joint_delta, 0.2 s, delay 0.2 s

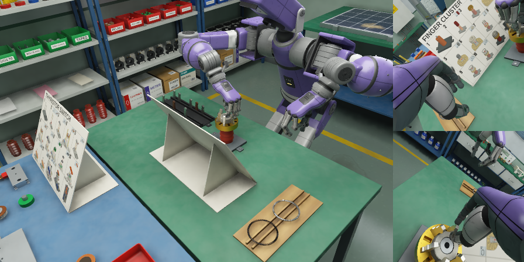R joints 127 33 -88 106 106 -57 -19, 461 36 154, 2 2 -100, 2 100 2, 8, tips 15 30 124, 16 61 126, 7 45 63, -10 43 56. L joints 149 89 -97 124 94 -69 12, 439 305 204, 1 0 -100, -90 43 -1, 33, tips 15 -22 124, 24 -71 125, 6 -71 125, -10 -40 66. Torso joints 339. Base. Camera 1175 740 794, -49 -65 -58, -76 64 -7

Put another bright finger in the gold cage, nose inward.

R530504505500528486501503t500497500i499504500m499498511r500498509 L503500503500503496500501t500500500i500500500m500500500r500500500 T497 B500500500
